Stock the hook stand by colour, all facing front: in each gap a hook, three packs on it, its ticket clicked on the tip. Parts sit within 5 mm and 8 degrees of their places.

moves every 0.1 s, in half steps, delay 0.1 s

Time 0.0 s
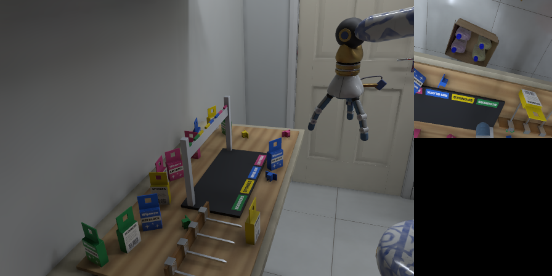C525 R589597467500600500439500420142t500418647i571541647m429541647e644525409

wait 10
R500494500
R500480500e500482500
R500464500e500464500
R500454500e500456500
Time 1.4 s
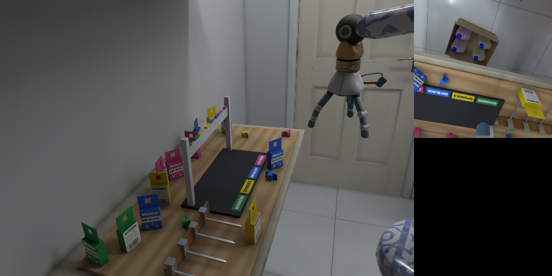C525 R589593467500600500439500420142t500418647i571541647m429541647e644524409

R500452500e500458500
R500458500e500458500
R500472500e498462500
hold
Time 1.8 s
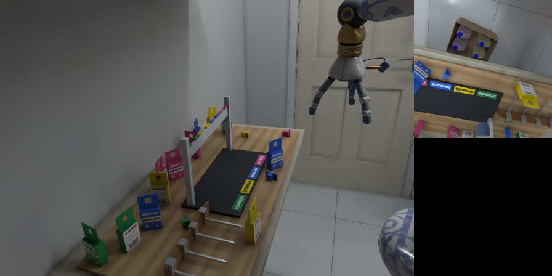C525 R589584467500600500439500420142t500418647i571541647m429541647e645514408

hold
hold
hold
hold
hold
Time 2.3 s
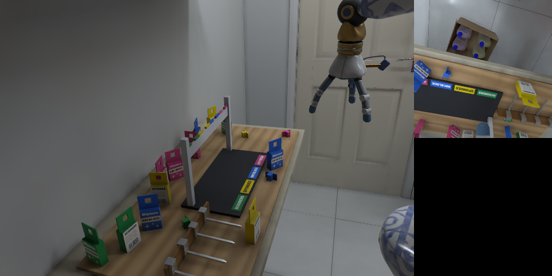C525 R589583467500600500439500420142t500418647i571541647m429541647e644512409

B505497503
B512493508
B520488513
B526484517
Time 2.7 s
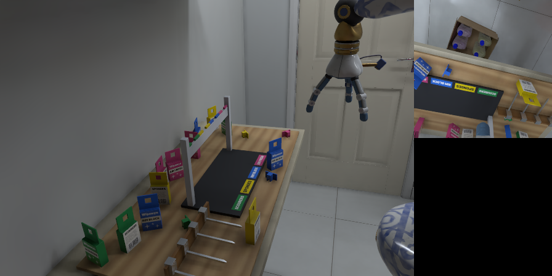C525 R586583470500600500441500419142t500418647i571541647m429541647e643512411

B532481520
B537479524
B541477527
B544475528
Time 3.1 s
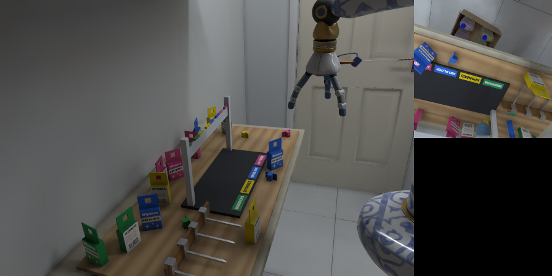C525 R575583481500600500446500416142t500418647i571541647m429541647e636512424

B546473529
B546473529
B545474529
B542476527
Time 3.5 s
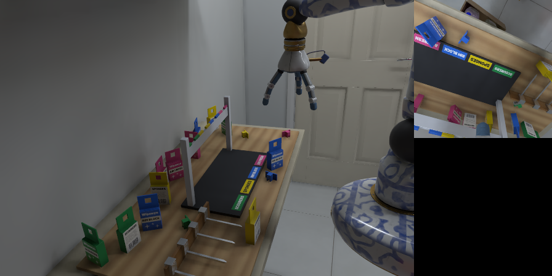C525 R558583495500600500454500411142t500418647i571541647m429541647e624512444

B539478525
B534480522
B529483519
B522487515
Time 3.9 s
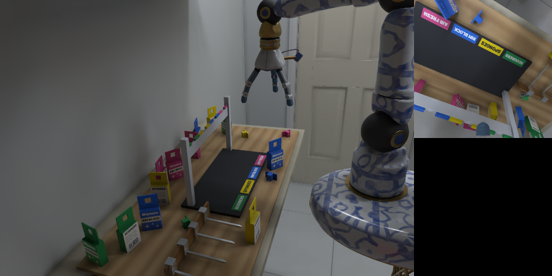C525 R543584504500600500460500408142t500418647i571541647m429541647e612512459

B515491510
B508496505
hold
hold
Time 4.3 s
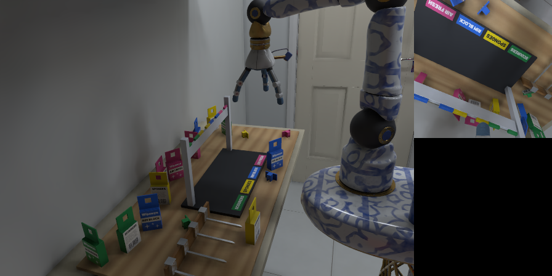C525 R538584508500600500463500407142t500418647i571541647m429541647e607512465

hold
hold
hold
hold
R492508483500504500500t500503500i497499500m503499500
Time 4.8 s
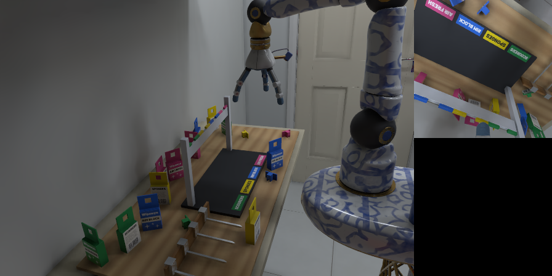C525 R538583507500600500463500407142t500418647i571541647m429541647e607512465

R484516463500506500500t500509500i493496500m507496500
R479520449502508502500t500512500i490494500m510494500
R475522444502510502500t500510500i491494500m509494500
R473524442500512502500t500507500i491495500m509495500
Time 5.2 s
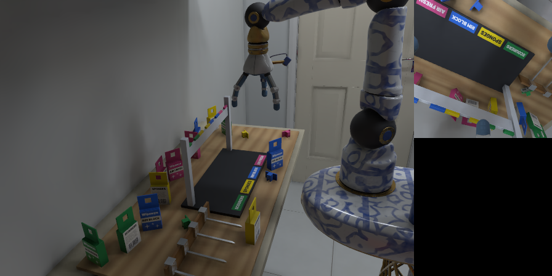C525 R535586501500600501459501409131t500427647i564537647m436537647e607512465

R473526441500512502500t500506500i491495500m509495500
R473526442500510502500t500505500i491495500m509495500
R473524442500510502500t500506500i491495500m509495500
R471526443500510502500t500507500i491495500m509495500
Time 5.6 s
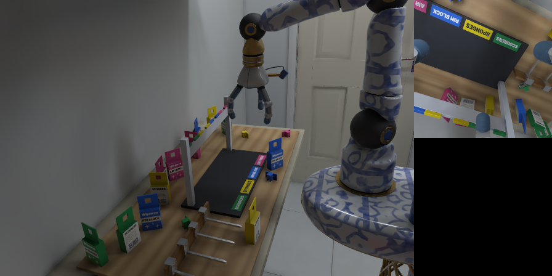C525 R529592488499600502451501413108t500436647i553530647m447530647e605512464

R471526445500510500500t500508500i491494500m509495500
R469526445500510500500t500508500i490494500m510494500
R467526444500510502500t500508500i490494500m510494500
R469526445498508502500t500508500i490494500m510494500
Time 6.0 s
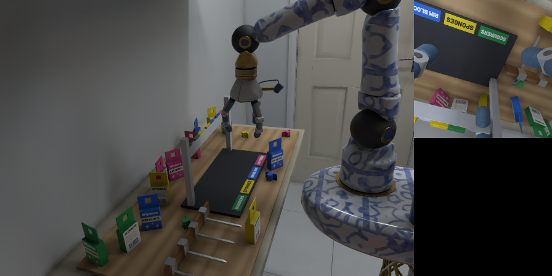C525 R522598476499600503445502417085t500445647i542524647m458524647e599512460

R469526445498508502500t500508500i489494500m511494500
R468526446500508500500t500510500i490494500m510494500
R466528446500508500500t500512499i495497499m505497499
R466528448498508502500t500512499i496498499m504498499
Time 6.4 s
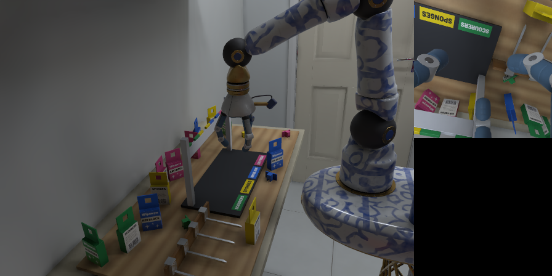C525 R515604464499600504439502421060t500455647i530517647m470517647e592513456

R466526450498508502500t500502499
R466528448498508500500t500508498i486492495m514492495
R464528447498506500500t500502500i499500500m501499500
R463528451498506500500t500503501m498501501e459518464
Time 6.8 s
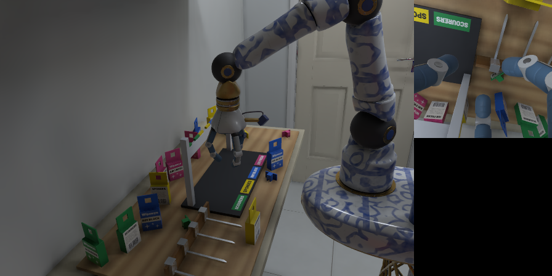C525 R507610452499600503434502425044t500465646i524514646m476514645e583515450

R464528450498506502500t500502501
R462528449500506502500t500509498i489494496m511494496
R463528451500506500500t500501500i501501500m499501500
R463530451498506500500t500499501
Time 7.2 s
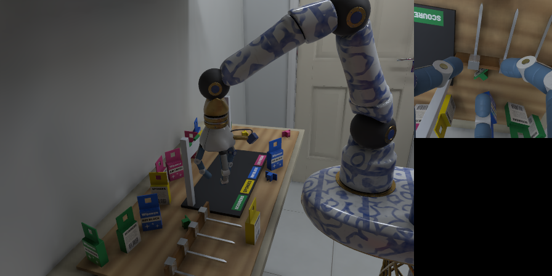C525 R499616441499600503431502428039t500471646i523514646m477513646e574520443

R463530451498506500500i507504502m493504502
R463528451498506500500
R461528451
R461528453498504502500
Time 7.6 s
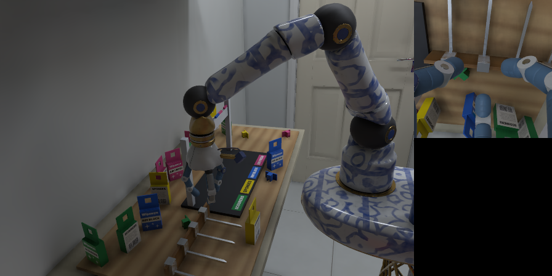C525 R491623430500600503428502431043t500470647i525515646m475515646e564526436

R463530453498506500500
R463530453498506500500
R461530453498504500500
R461528453498504500500
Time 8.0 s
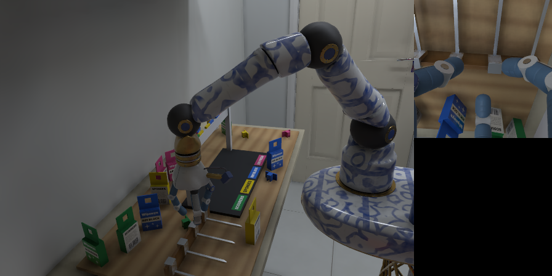C525 R482629420500600502425501434044t500470647i525515646m474515646e556534430

R461528453496504501500
R459530452497504503500
R461528455498504502500
R467524460498504500500
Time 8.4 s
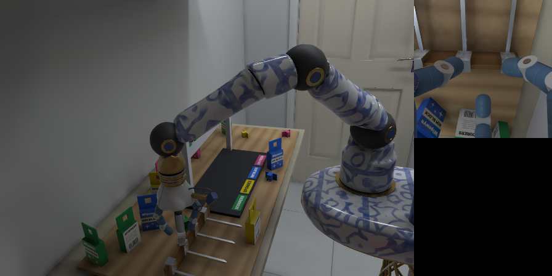C525 R473635410500600501423501436044t500470647i526515646m474515646e548545425

R475520469498504500500e480542482
R486512483
hold
hold
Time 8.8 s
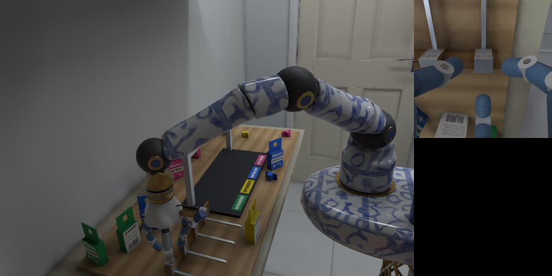C525 R468640403500600500421501438044t500470647i526515646m474515646e543553422

hold
R498520502
R498542502t500504500i499499501m502499501
R498550502t500506500i497498501m503498501
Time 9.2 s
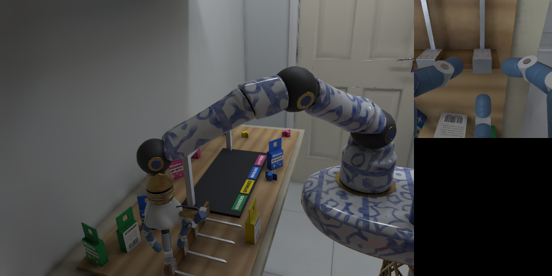C525 R468641403500600500421500438044t500470647i526515646m474515646e543554422

R500542502t500506500i496497500m504497500
R502524500t500506500i495497500m505497500
R502508500t500506500i495497500m505497500
Rt500506500i495497500m505497500
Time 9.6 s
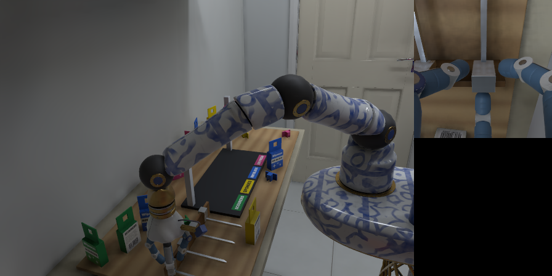C525 R467650403500600500421500438034t500476647i522513647m478513647e541557421

Rt500506500i495497500m505497500
Rt500504500i495497500m505497500
Rt500503498i496497498m504498498
Rt500507496i491495495m509495495
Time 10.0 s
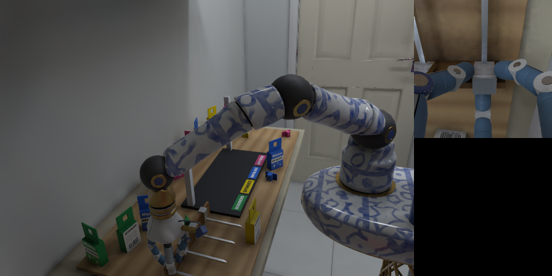C525 R468650403500600500421500438025t500481648i518511648m482510648e541557421

Rt500511494i486492492m514492492
Rt500512494i486492492m514492492
Rt500511495
R500496500
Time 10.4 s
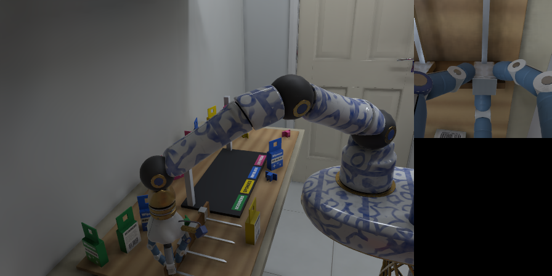C525 R468650403500600500422500438022t500482646i517510646m483510647e541557421

R500482500
R500466500
R500446500
R498436500
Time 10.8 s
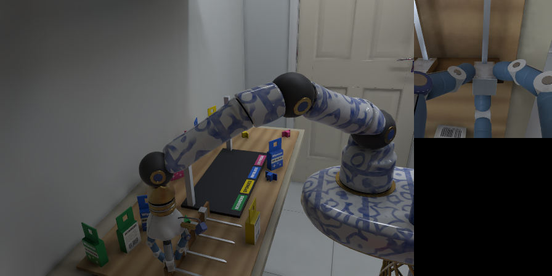C525 R468647403500600500422500438022t500483646i517510646m483510646e542556421

R500444502
R500460502
R500480500
hold
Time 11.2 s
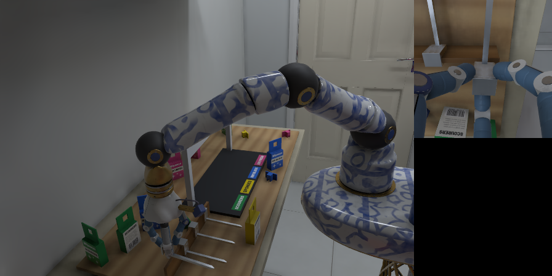C525 R467635403500600500422500438022t500483646i517510646m483509646e544551423

hold
R508492517
R516482537
R530468561498498498500
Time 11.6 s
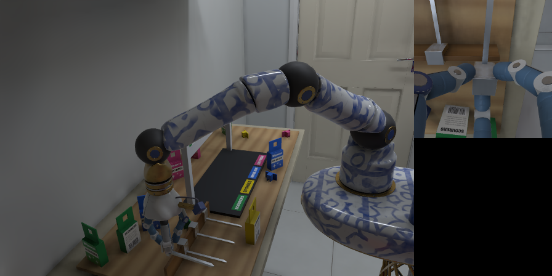C525 R468634404500600500422500438022t500483646i517510646m483509646e544550423

R538460580m515494493e536438533
R545452592500498498500
R548448598500498498500
R549448602500498498500
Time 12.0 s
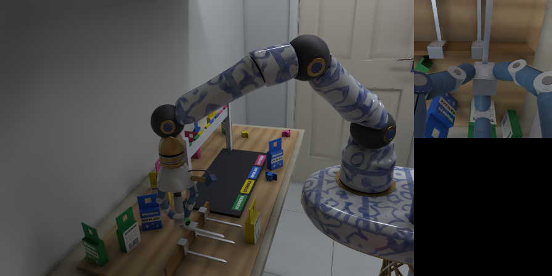C525 R476626420500600499422499437022t500483646i517510646m483509646e552537431

R551448603500498498500
R551448601
R551448601502498498500
R550448604
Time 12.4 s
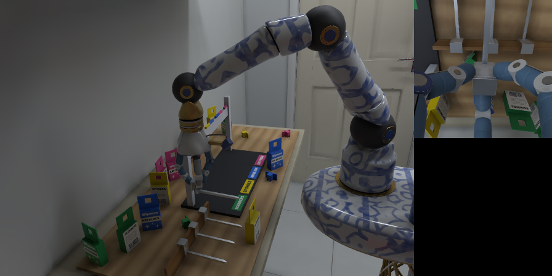C525 R487615442500600497423498436022t500483646i517510646m483510646e563525442

R545450603502500500500
R535458601
R517466597504500499500e511494520
R493478588503498497500
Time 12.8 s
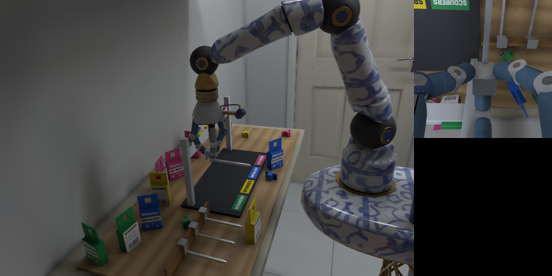C525 R497605464500600498424498436022t500483646i517510646m483510646e573519452

R472490576503496497500
R465498557502496500500
R471502537502496500500
R485500518
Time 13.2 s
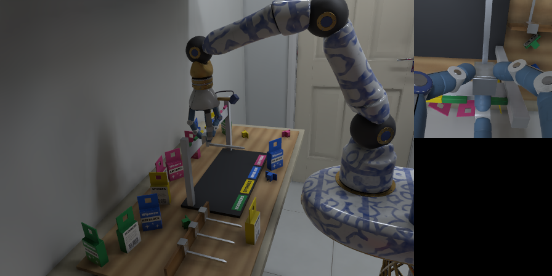C525 R493602480501600499425500434022t500483646i517510646m483510646e567521455

hold
hold
hold
R485500505
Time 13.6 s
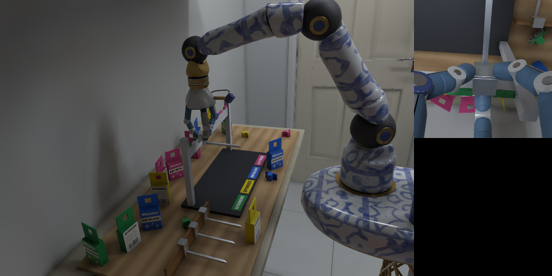C525 R491602483501600500426501433022t500483646i517510646m483510646e564523455

R470502511500502502500
R464504514
R470504511
R481506508
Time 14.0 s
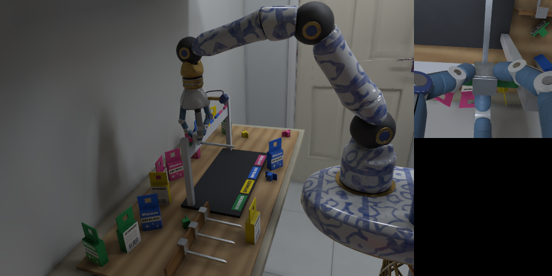C525 R486603485501600500425501434022t500483646i517510646m483510646e560525456

R493512504
R498518500
R500526500
R500528500
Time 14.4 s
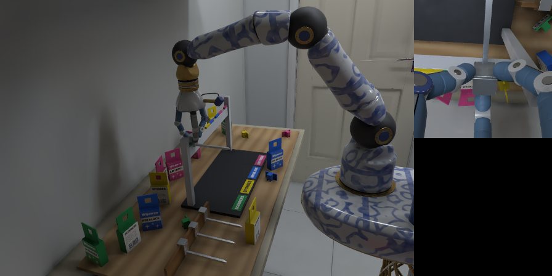C525 R483605486501600500425501434022t500483646i517510646m483510646e557527456

R502526500t500507497i490493495m511496495
R502514500t500503499i496498499m504499499
R500504500t500499500i500501500m499500500
R500500500t500499500i501501500m499500500
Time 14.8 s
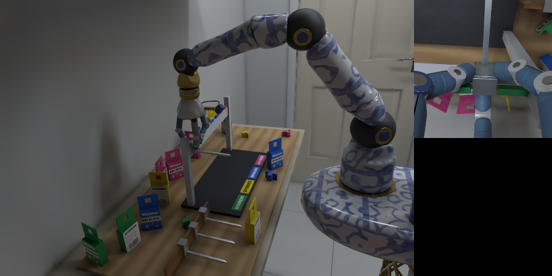C525 R483611486501600500425501434023t500482646i518510646m483510646e556528456

Rt500498500i502501500m499501500
Rt500498500m498501500
Rt500493500i505503500m495503500
Rt500493500m495503500
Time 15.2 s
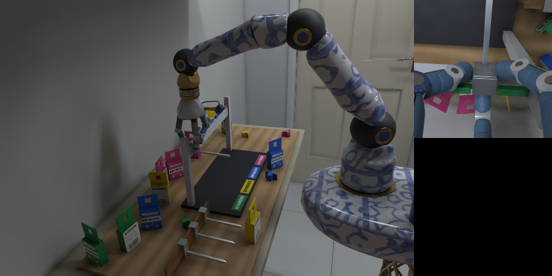C525 R483611486500600500425501434028t500479647i520512647m480511647e556528456

hold
Rt500497500
hold
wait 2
R500480500
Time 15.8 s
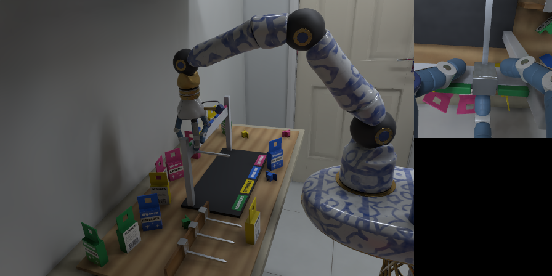C525 R483611486500600500425501434040t500472647i524514647m476514647e556528456

R500458498t500498500i502501500m498501500
R503438493
R505428485
R506434462500500502500e523486483
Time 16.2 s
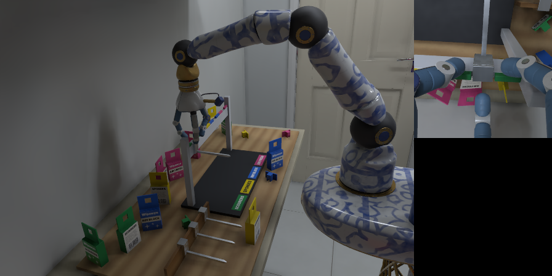C525 R483603485500600500425500434043t500471647i525515647m475514647e558527456

R507450437
R500474416
R493500403500500500500
R488530400
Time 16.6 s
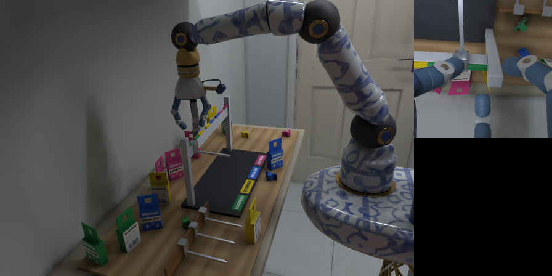C525 R484592472499600501425500434044t500470647i526515647m474515647e563524452

R486554401500502500500
R484572407500504500500
R485582415
R486586419498502500500
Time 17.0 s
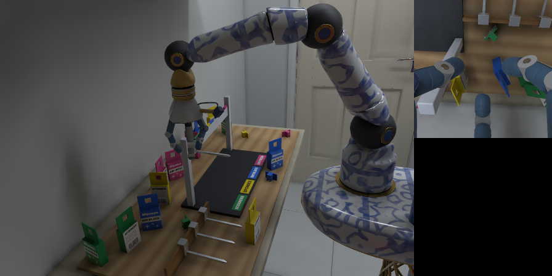C525 R481602451499600501424500435044t500470647i526515647m474515647e561526444

R485586423498504500500e472532457
R483588424
R484588426498502500500
R485582434498502500500
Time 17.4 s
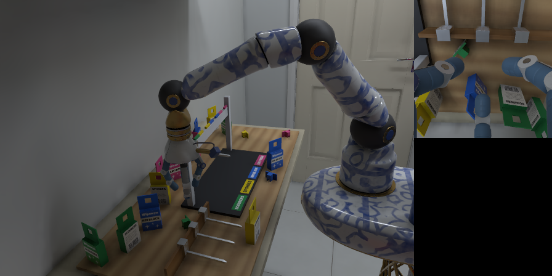C525 R477622434500600501423501437044t500470647i526515647m474515647e554533435

R487572441498502500500
R490552455
R494534473
R497516488
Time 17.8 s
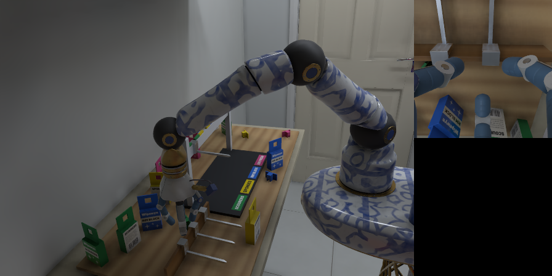C525 R474637421500600500422501438044t500470647i526515647m474515647e548542429

hold
hold
hold
hold
R502522500500502500500
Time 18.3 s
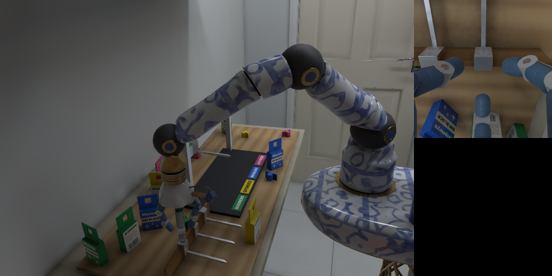C525 R474639419500600500422500438044t500470647i526515647m474515647e547543428

R504544499t500503500i497498500m503499500
R502552500t500505500i495497500m505498500
R502544500t500505500m505497500
R502526500t500505500i495497500m505497500
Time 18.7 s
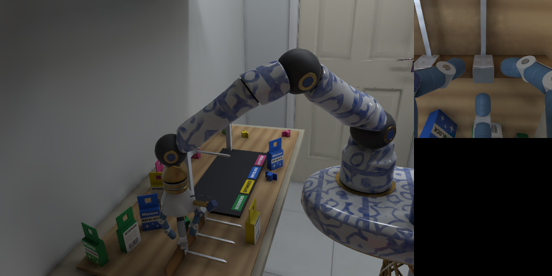C525 R474647419500600500421500438039t500473647i524514647m476514647e545546427

R500508500t500505500i495497500m505497500
Rt500505500i495497500m505497500
Rt500505500i495497500m505497500
Rt500505500i495497500m501500500
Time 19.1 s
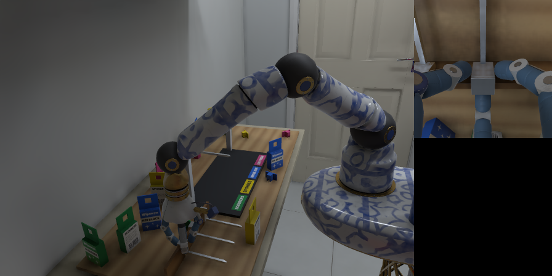C525 R474650419500600500421500438027t500479647i518511647m481511647e544547427

Rt500503499i496498498m505497498
Rt500506497i491495495m511494495
Rt500507496i490494494m513493494
Rm512493494
hold
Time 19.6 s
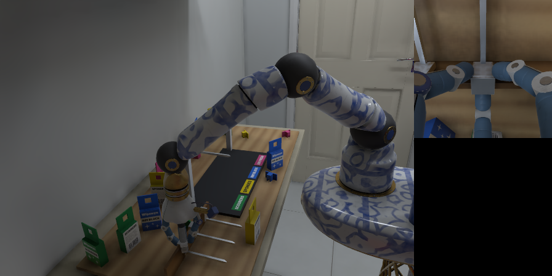C525 R474650419500600500421500438023t500481647i517509647m482510647e544547427

R500496500m511494494
R500484500
R500466500
R500446500e516478500
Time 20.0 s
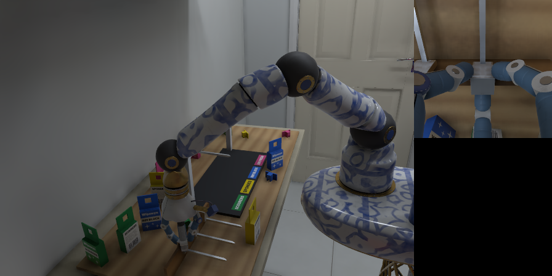C525 R474648419500600500421500438023t500480646i517509647m483510647e545547427

R500438502e518478500
R502446500
R502462500t500509496i488495494m512493494
R500478500t500510495i487494493m513492493
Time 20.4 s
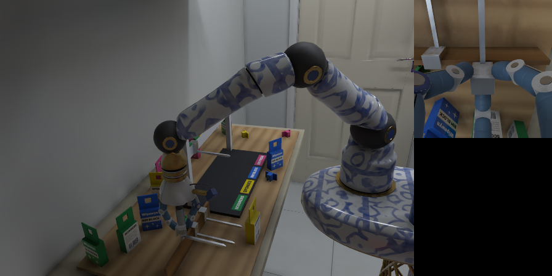C525 R474636419500600500421500438023t500480646i517509646m483510647e549542428

Rt500511495i486494493m514492493
hold
hold
R507490515
R518476533
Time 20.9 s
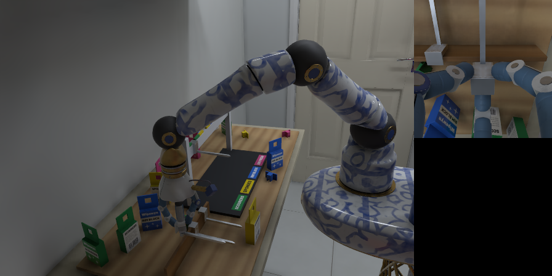C525 R474635419500600500421500438022t500481646i516509646m483510647e549541428

R531460555498498498500
R542450571498496498500
R550442585498496498500
R553438591
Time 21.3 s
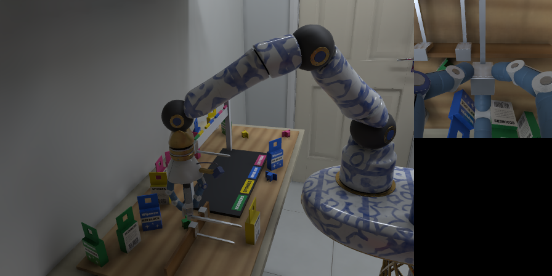C525 R480627430500600499422499437022t500481646i516509646m483510647e555533434

R554436595
R552438595
R546440598502500498500
R541444604e538476533
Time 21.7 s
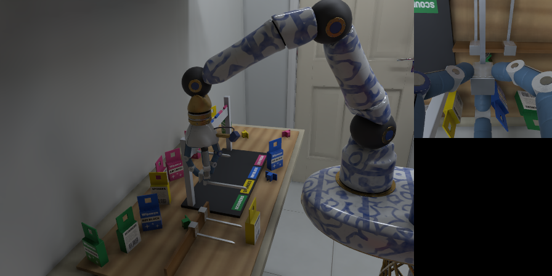C525 R492614450500600498423499436022t500481646i516509646m483510647e568522445

R530454610503502497500
R520466617
R508478621502504498500
R502486622502504498500
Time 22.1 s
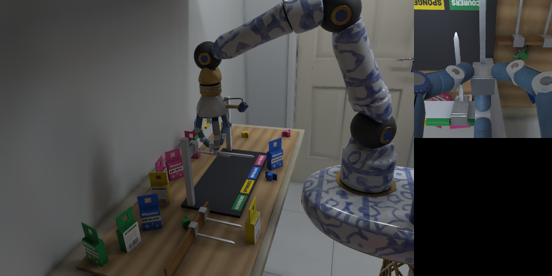C525 R499604473501600499422500437022t500481646i516509646m483510647e573518453

R500494613
R500500600502502500500
R500500576
R501500549
